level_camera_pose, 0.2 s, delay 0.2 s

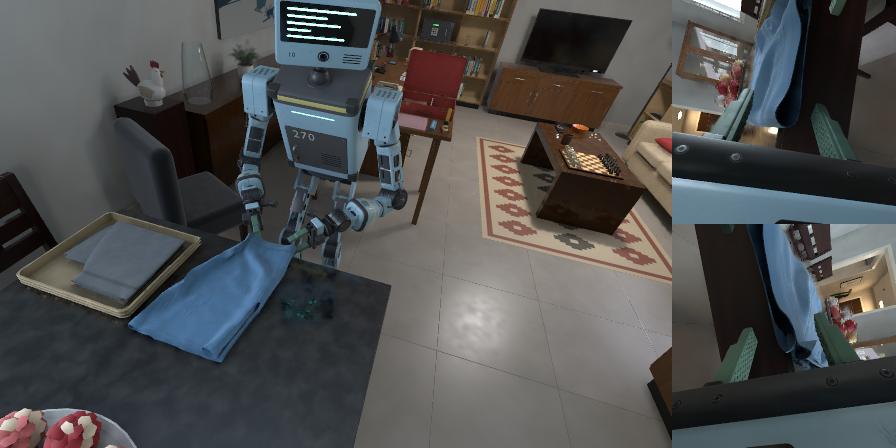R -205 820 974, 28 18 -94, -8 -97 -21, 64. L -77 819 936, -79 18 -59, 7 98 20, 64. Base. Camera 1610, 6 60 80, 100 -10 0
R449705493528518406492403479064 L481705484421518441507598520064 B500500500

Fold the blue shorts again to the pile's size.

R450706488 L476706481421519442508597521064
